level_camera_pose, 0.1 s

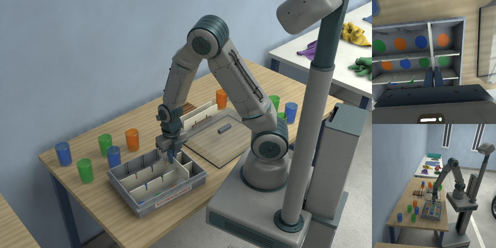R -61 994 1131, 0 100 1, 81 0 59, 3. Base. Camera 1076, -1 59 81, 100 1 0
R485748533500600501581500559003 B500500500

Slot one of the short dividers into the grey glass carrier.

R485755533499600500581501559000
